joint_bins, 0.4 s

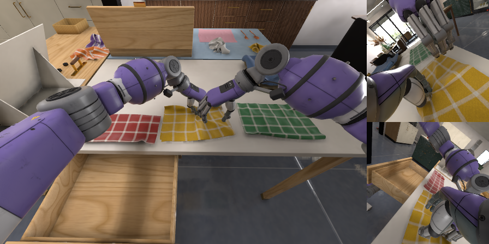R joints 91 45 -59 97 98 -75 -46, 496 -107 893, 0 1 -100, 0 100 1, 49, tips 15 15 125, 21 78 126, 4 78 126, -13 80 122. L joints 102 8 -78 48 103 -63 -61, 599 -57 815, 0 -2 -100, 0 100 -2, 0, tips 16 -45 121, 21 -58 124, 4 -57 123, -12 -57 122. Torso joints 378. Base. Head 0 50. Camera 179 0 1253, 64 0 -77, 0 -100 0

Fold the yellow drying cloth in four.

128 128 128 128 128 128 128 129 128 128 128 128 128 128 128 128 128 128 128 128 127 130 129 130 129 128 126 0 128 127 128 127 130 128 128 129 128 128 129 128 128 128 128 128 128 128
